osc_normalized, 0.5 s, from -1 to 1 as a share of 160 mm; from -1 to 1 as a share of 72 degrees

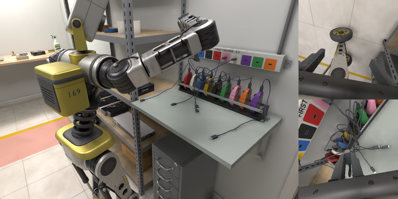R 563 -238 1190, 46 -12 -88, -73 -62 -30, 15. L 145 335 523, -23 -31 -92, 96 -24 -16, 110. Base. Camera -333 -665 1408, 68 59 -43, 64 -77 -3

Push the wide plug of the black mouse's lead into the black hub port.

[0.599, 0.079, 0.028, -0.325, -0.120, 0.412, 1.00, 0.000, 0.000, 0.000, 0.000, 0.000, 0.000, -1.00, 0.000, 0.000, 0.000]
